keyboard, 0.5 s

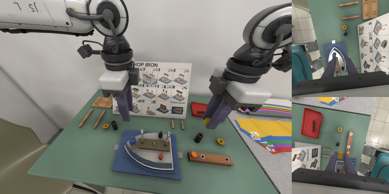R 215 271 205, 0 100 0, -11 0 -99, 27. L -62 255 228, 1 100 0, 11 0 99, 36. Base. Camera 444, 0 63 78, 100 0 0

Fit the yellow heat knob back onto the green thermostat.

R> a117 r15 s22 x27 L> a80 f47 w50
